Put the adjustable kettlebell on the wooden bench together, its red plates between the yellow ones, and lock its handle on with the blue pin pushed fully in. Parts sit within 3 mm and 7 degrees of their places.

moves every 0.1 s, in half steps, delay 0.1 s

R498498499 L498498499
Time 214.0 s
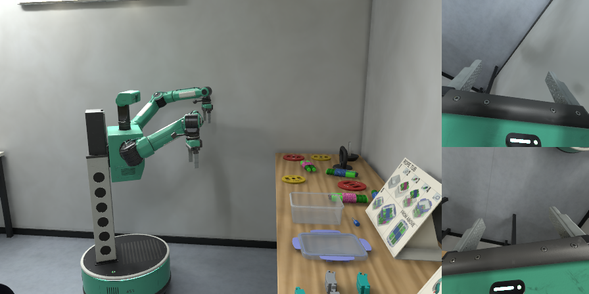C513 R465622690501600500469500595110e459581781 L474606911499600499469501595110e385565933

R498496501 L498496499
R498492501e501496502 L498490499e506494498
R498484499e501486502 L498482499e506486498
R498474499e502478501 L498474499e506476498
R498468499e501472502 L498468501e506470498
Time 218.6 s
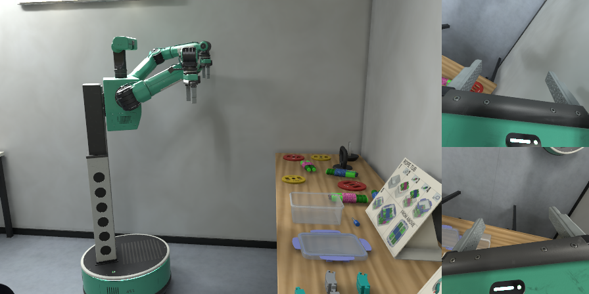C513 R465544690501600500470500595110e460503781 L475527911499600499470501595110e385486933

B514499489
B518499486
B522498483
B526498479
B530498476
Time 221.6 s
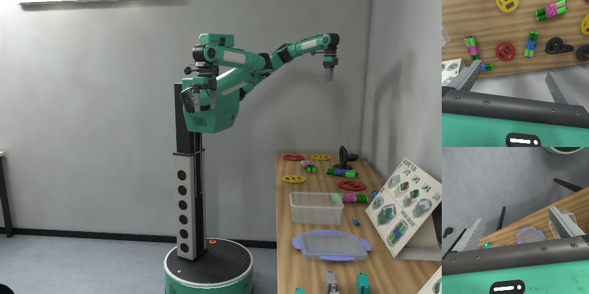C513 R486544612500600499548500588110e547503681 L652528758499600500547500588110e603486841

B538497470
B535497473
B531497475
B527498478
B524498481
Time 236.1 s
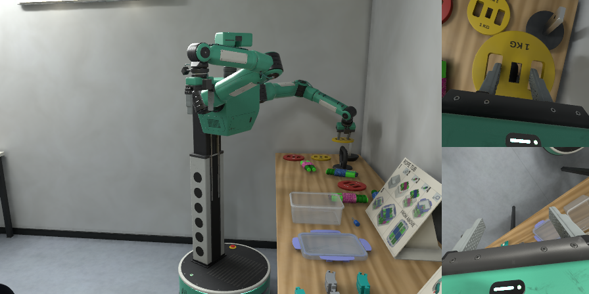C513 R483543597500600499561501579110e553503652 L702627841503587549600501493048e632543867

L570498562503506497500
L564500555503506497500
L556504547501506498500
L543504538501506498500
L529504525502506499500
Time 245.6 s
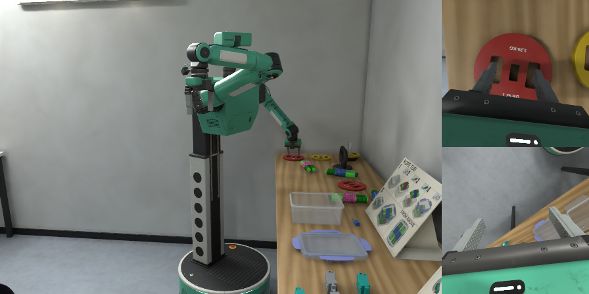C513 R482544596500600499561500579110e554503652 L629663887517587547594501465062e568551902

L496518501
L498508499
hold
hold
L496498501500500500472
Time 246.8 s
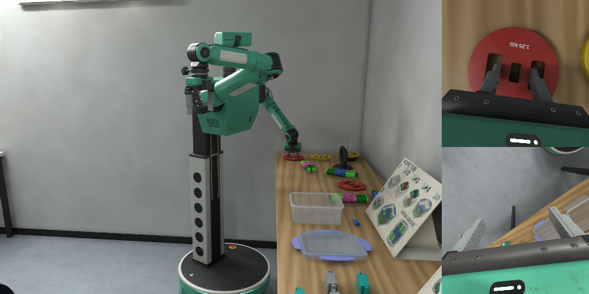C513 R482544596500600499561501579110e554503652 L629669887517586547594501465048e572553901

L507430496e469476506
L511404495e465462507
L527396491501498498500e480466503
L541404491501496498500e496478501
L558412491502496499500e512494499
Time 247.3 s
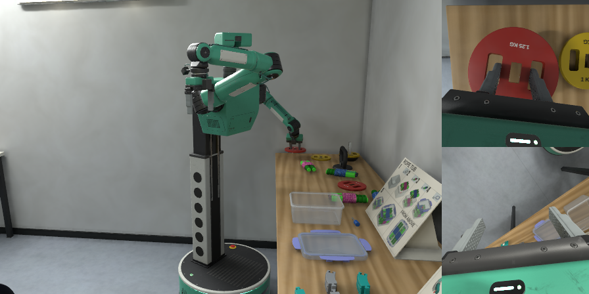C513 R482543596500600499561501579110e553503652 L633651886516587547594501466048e565546902

L570420490502496499500
L579430487501494498500
L583438486501494498500e560506490
L587448485501496498500e567512487
L591454484501496498500e574510483
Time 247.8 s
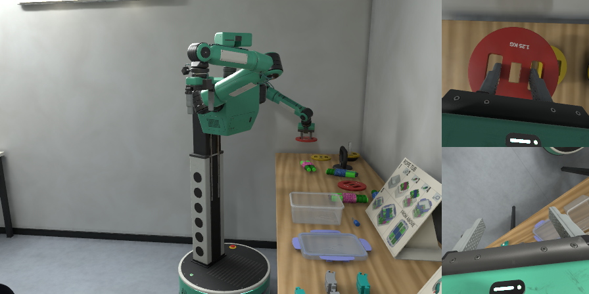C513 R483543597500600499561501579110e554503652 L653633884514587548596501471048e574545901

L593462484501496498500e583508476
L595468483501496498500e587504471
L595476483501496498500e586502467
L595480483501496498500e587502461
L595482485501496498500
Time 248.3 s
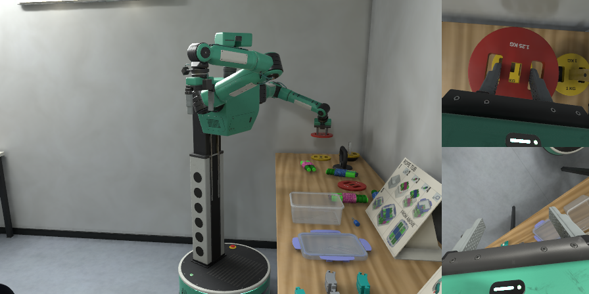C513 R483543597500600499561501579110e553503652 L679626880512587548597501475048e595547894

L595486483502494499500
L595494483502494499500
L595498483501496498500
L587502485501496498500
L579506485501494498500
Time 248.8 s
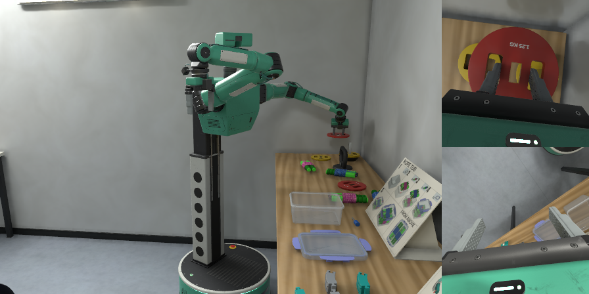C513 R483543596500600499561501579110e553503652 L706627877509587549598501480048e619546879

L563510489503494497500
L547510492504496499500e555504436
L530510494502496499500
L515506496501494498500
L502502499
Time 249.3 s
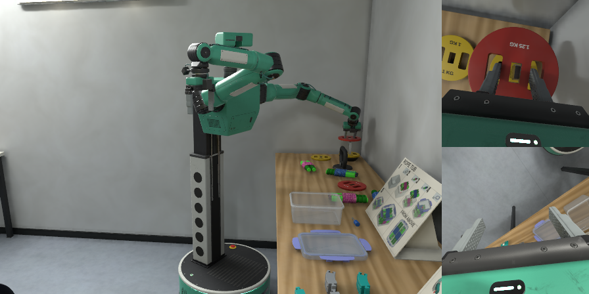C513 R483543596500600499561501579110e553503652 L723632874507587550599501485048e635548863

hold
hold
hold
hold
hold
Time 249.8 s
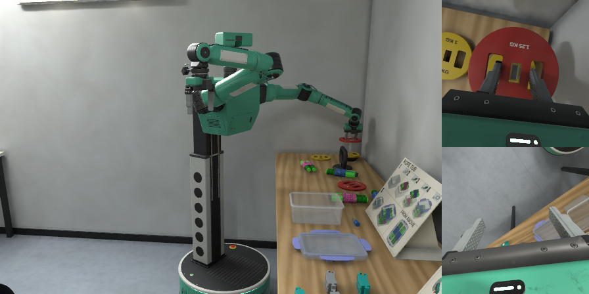C513 R483543597500600499561501579110e553503652 L724634874506586550599500487048e636549861

L495486497502500499500
hold
hold
hold
L494496500
L494504500503500497500
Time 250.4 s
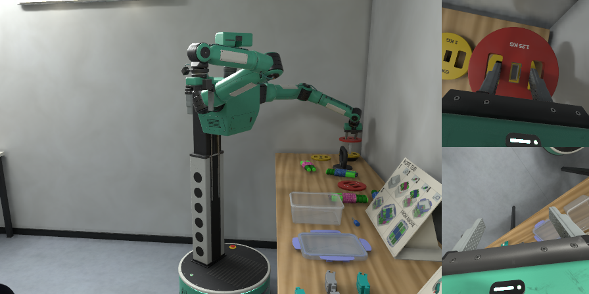C513 R483543597500600499561501579110e553503652 L724634874506586550599500487048e636549861

L496506499
L495508497
L495518497
L495530497
L496542499
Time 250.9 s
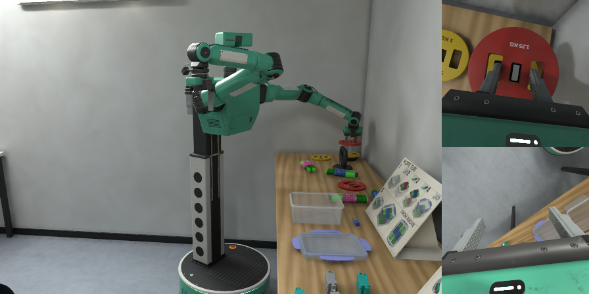C513 R483543597500600499561501579110e553503652 L724641874507586551599500487048e637550859

L495548497
L495546497
L495542497e517526464
L495530497
L495516497
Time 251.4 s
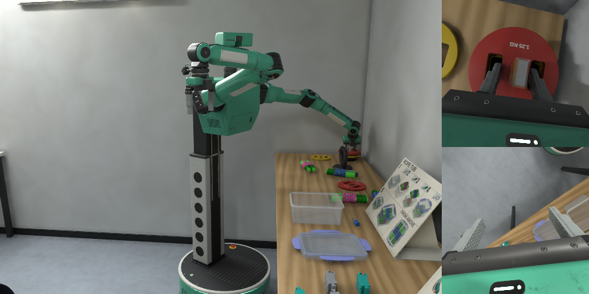C513 R483543597500600499561501579110e553503652 L724656874507586551599500487048e641558852

L495500497
L494502500500500500514
hold
hold
hold
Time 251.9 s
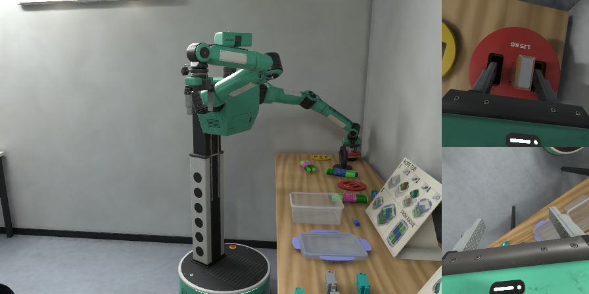C513 R482544596500600499561500579110e553503652 L724658874507586551599500487062e642560849

hold
hold
hold
L498466499
L498436501
L496410501
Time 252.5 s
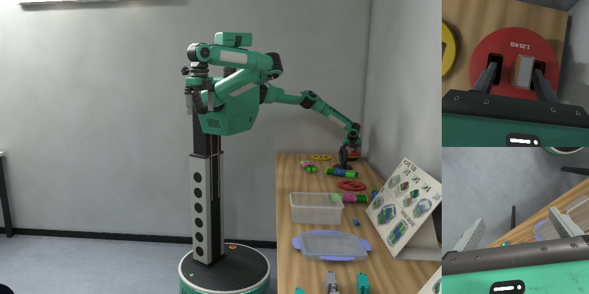C513 R483544596500600499561501579110e554503652 L724656874507586551599500487062e642559851

L495396497
L491396480
L482408457500502500500
L477430429500512500500
L473452412500522500500e487480520
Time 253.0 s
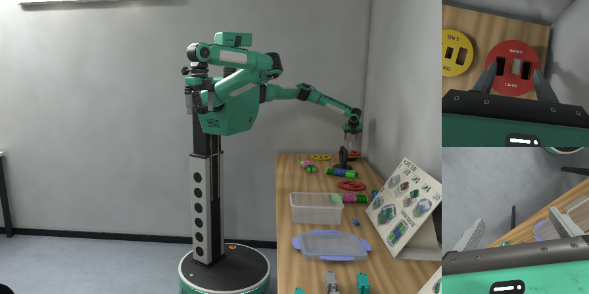C513 R482543597500600499561501579110e553503652 L722631870508586551599500486062e635548862

L470468400500524500500e494486510
L467478397500522500500e502494499
L466488395500520500500e510498491
L466492395501518502500e516496481
L466498393501518502500e522496474
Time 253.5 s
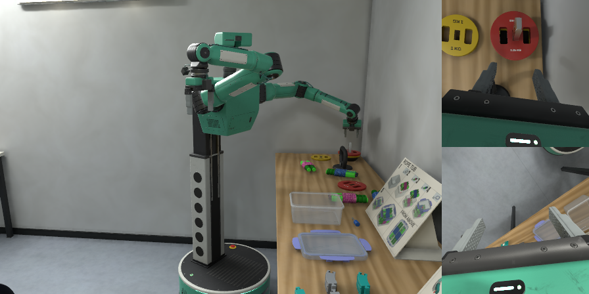C513 R482544596500600499561501579110e554503652 L715623844518586548594499466062e632545866

L466500395498518501500e521498470
L466502395498516501500e523496463
L466504395500516500500e530498457
L466508395500516500500e532498450
L467512397498516501500
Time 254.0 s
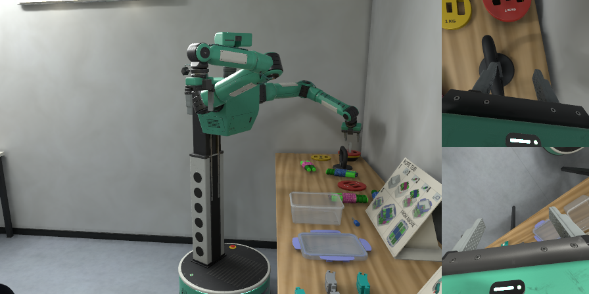C513 R482544596500600499561501579110e554503652 L706624815525586545587499451062e638544858

L469512397498516501500
L467514397500516500500
L467518397500516500500
L467520397500516500500e533504423
L467522397501516502500
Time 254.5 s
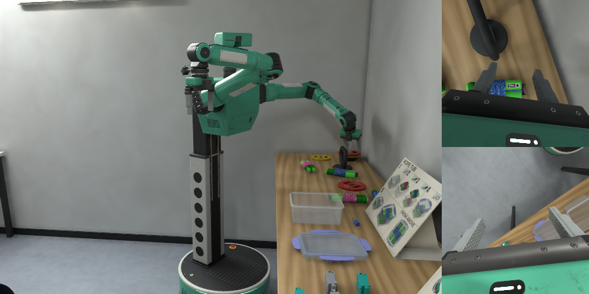C513 R482544596500600499561501579110e554503653 L698629787532586540579499439062e646545843

L467522397498518501500
L467528399498518501500
L468532401498518501500
L468536403498520501500e516516413
L469542405500522500500
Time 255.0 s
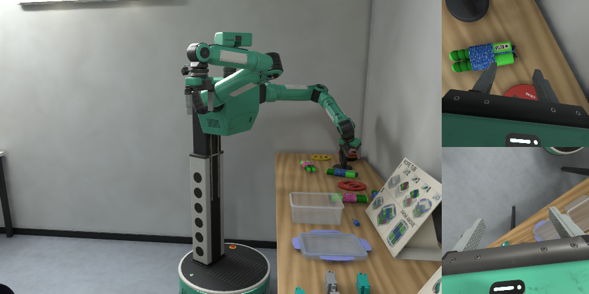C513 R482544596500600499561501579110e554503653 L690636759537586534568500427062e653549822

L472546408500522500500
L474552418498524501500
L479554437498524501500
L484552457500522500500
L491540475500518500500
